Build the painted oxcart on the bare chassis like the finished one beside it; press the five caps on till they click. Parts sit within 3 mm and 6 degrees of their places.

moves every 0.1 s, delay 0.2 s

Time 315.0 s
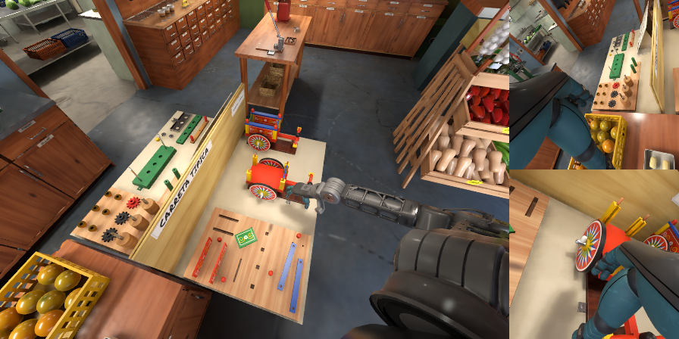C555 R547700343502600500425501566084t514497625i523596626m506596625r490540566e630617275 L387564201500600501533501406096t515512623i521394624m504394625r487393622e418577117 E452555

R451512467500513500500
R447511471500512501500
R445512474500512501500
R444512476500511500500e453524487
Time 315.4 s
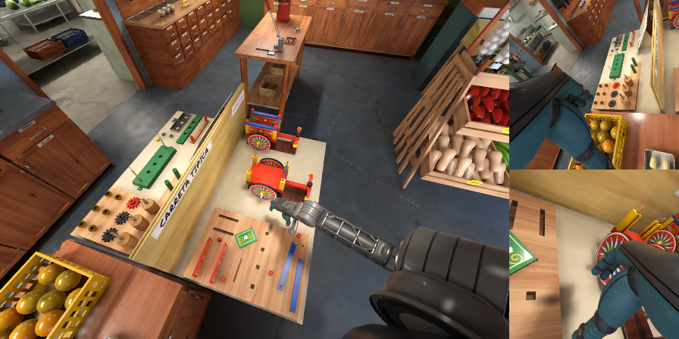C555 R525705329501600500439501579084t514497625i523596626m506596625r490540566e610637256 L387564202500600501533501406096t515512623i521394624m504394625r487393622e418577117 E452555

R444512477500510500500e465516509
R449513480501510500500e470512519
R451516479500509500500e468511520
R465520486500506500500e476507519
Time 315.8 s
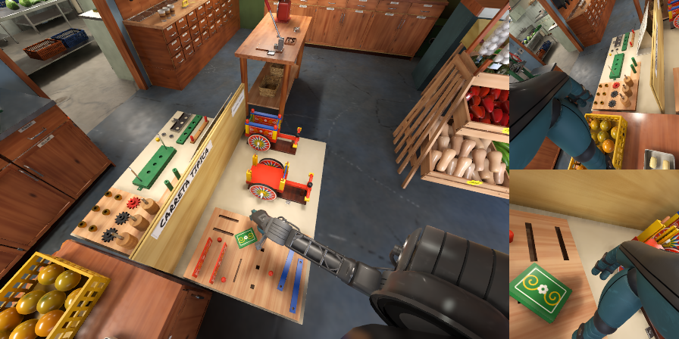C555 R501711319500600500453500588084t514497625i523596626m506596625r490540566e593646255 L387564202500600501533501406096t515512623i521394624m504394625r487393622e418577117 E452555

R485524495500503501500e487504512
R499519499500502500500e495501504
R501508499500501500500
hold
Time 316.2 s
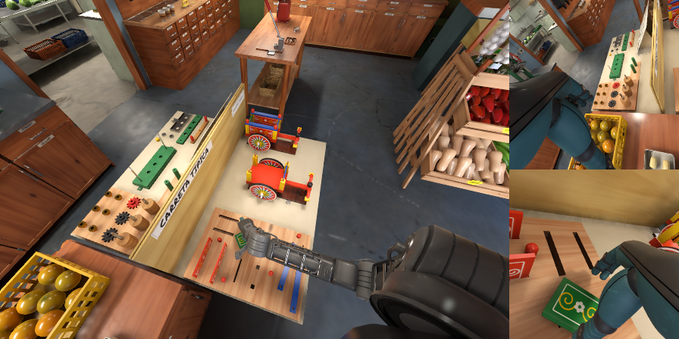C555 R492719315500600500458500591084t514497625i523596626m506596625r490540566e586648260 L387564202500600501533501406096t515512623i521394624m504394625r487393622e418577117 E452555

hold
hold
R500502500
R501504500
R501505500
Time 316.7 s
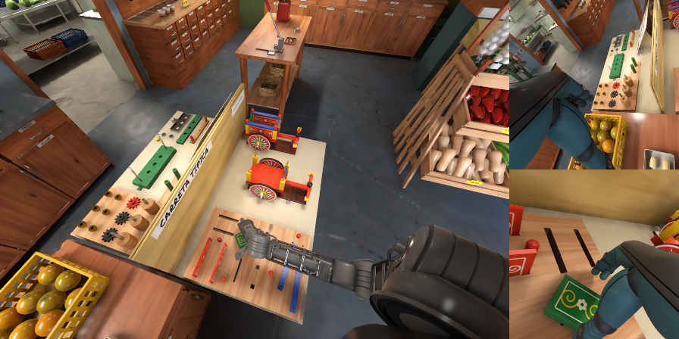C555 R492720315500600500459500591084t514497625i523596626m506596625r490540566e585648260 L387564202500600501533501406096t515512623i521394624m504394625r487393622e418577117 E452555

R501506500500499500500
R501506500
R501505500
R501505500
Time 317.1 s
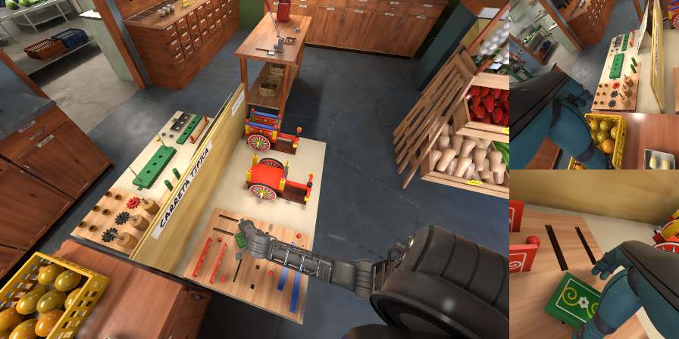C555 R493722315500600500458500591084t514497625i523596626m506596625r490540566e585648260 L387564202500600501533501406096t515512623i521394624m504394625r487393622e418577117 E452555

R500506500
R500506500
R500505500
R500506500
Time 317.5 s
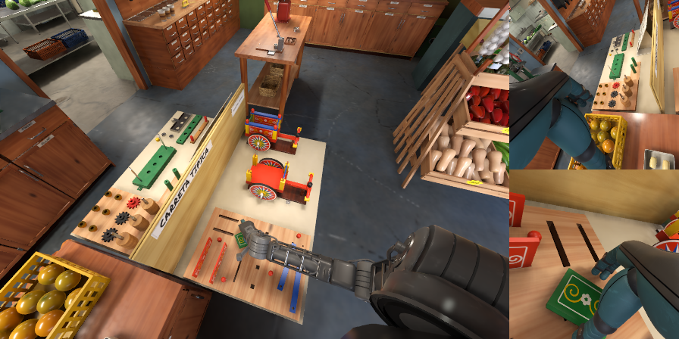C555 R493724315500600500458500591084t514497625i523596626m506596625r490540566e585648260 L387564202500600501533501406096t515512623i521394624m504394625r487393622e418577117 E452555

R500506500
R500505500
R500500499
R501499499t501500500
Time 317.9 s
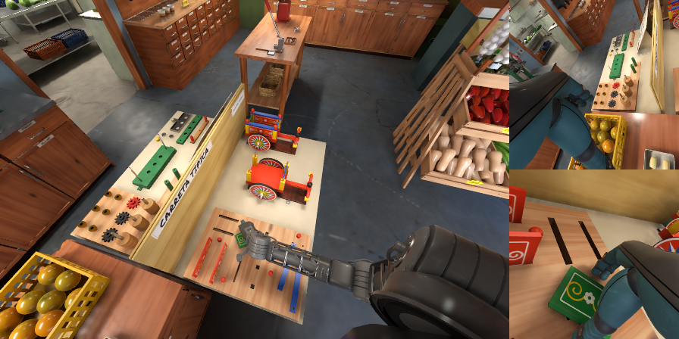C555 R493727315500600501458499591084t514497625i523596626m506596625r490540566e584648260 L387564202500600501533501406096t515512623i521394624m504394625r487393622e418577117 E452555

hold
hold
hold
hold
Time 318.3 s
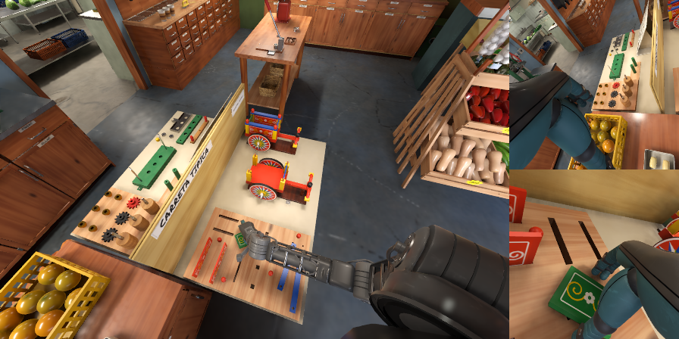C555 R493726315500600500458500591084t515497625i523596626m506596625r490540566e584648260 L387564202500600501533501406096t515512623i521394624m504394625r487393622e418577117 E452555

Rt500508499i501493499m500490500
Rt500511499i501490499m500488500
Rt500511499i500490499m500488500
Rt500504500i500499500m500498500
Rt500506501i500497501m500496500r500501498
Rr500500497
